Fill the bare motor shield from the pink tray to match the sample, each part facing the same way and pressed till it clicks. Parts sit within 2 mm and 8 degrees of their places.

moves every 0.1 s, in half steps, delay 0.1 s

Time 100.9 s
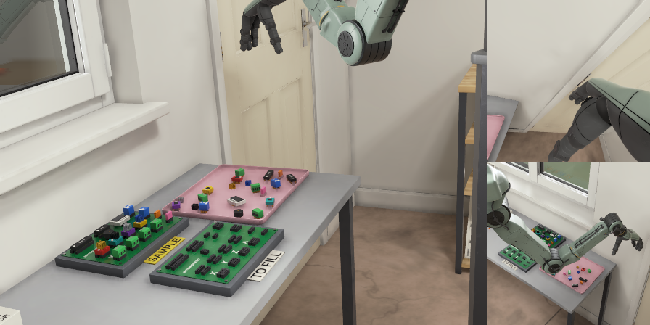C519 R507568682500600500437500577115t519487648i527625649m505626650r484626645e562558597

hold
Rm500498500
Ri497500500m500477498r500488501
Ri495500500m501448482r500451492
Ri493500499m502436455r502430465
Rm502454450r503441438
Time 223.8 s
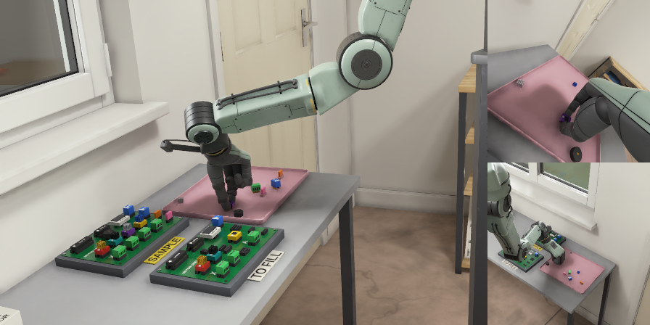C519 R480641586502600503536496593004t520540648i521573650m508552586r487548577e554560548

R502470466500478500500t502518494i503483494m500500496r500500497
R501462438500460500500m500500496r500500497
R498452414500444500500m500500496r500500497
R499448398500434500500t502517495m500500496r500501497
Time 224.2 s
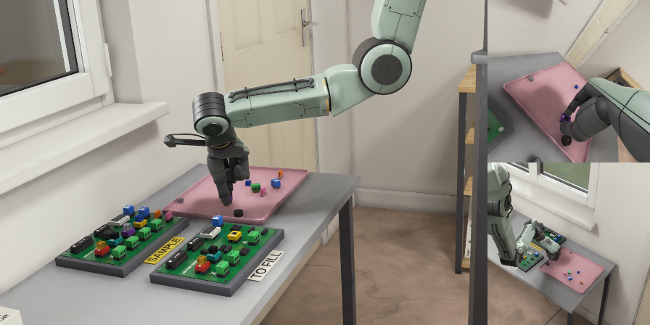C519 R479632573501600504509496600003t520540648i522573650m508552581r487548573e565563544

R500462392500430502500
R500480390498428502500m500500497r500501497
R500492390498428500500
R500498392498428500500m500501498r500501498
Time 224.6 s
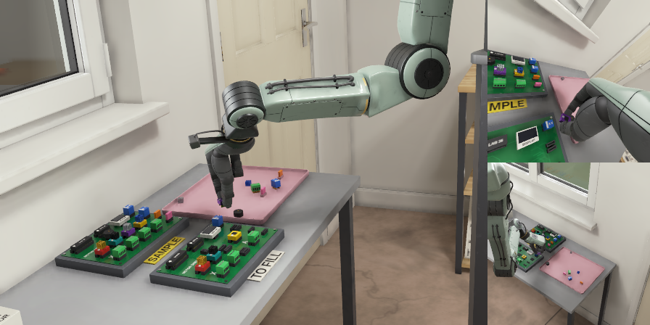C519 R479626550499600504457496590003t520540648i522573650m508552578r487550569e580565543

R499502394498428500500
R497504398496432500500m500501498r500502499
R498510414496446500500
R499518436498460502500
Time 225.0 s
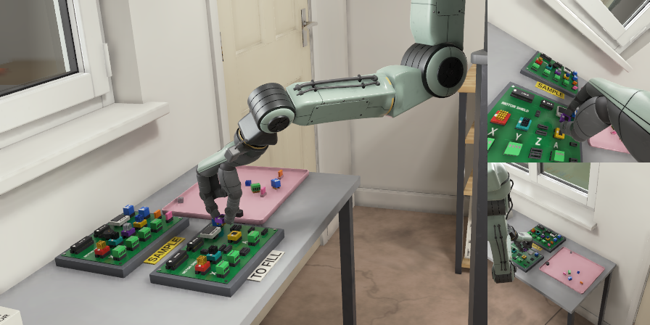C519 R479627528498600503420496559004t520540648i522573650m508554576r487552568e586566545

R500526464498474502500
R501530484496488500500
R500524496
R498514500
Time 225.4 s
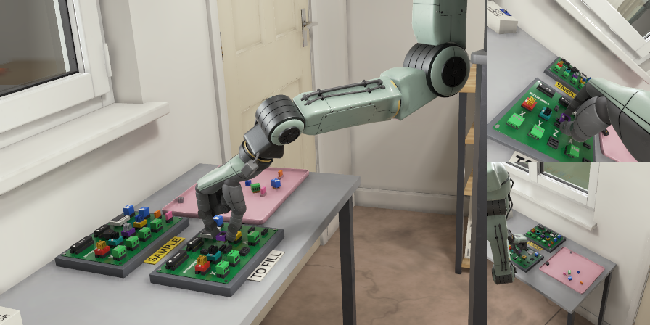C519 R479633523497600502413497550004t520540648i522573650m508554575r487552568e587566545

R498506500
R500504500
hold
hold
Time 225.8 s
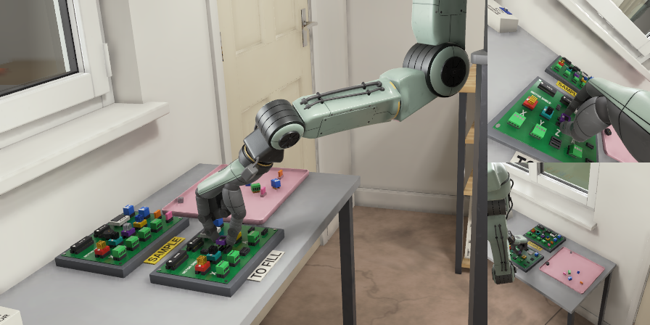C519 R479634523497600501413497550004t520540648i522573650m508554575r487552568e587566545

hold
R502502500500502502500t503517494
R504506498502502504500
R504508498502502502500
R502510500
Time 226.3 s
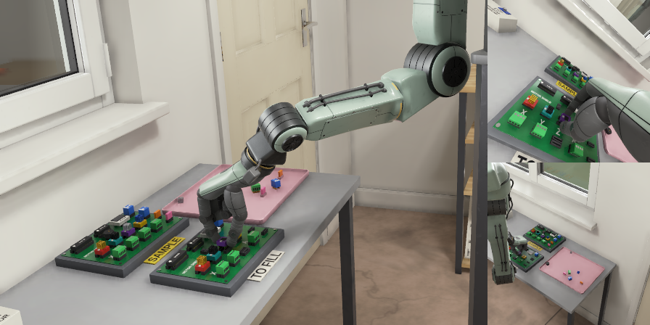C519 R479635523495600502414495551003t520541648i522573650m508554575r487552568e587566545

R500510500
R500512500
R502514500
R502516500
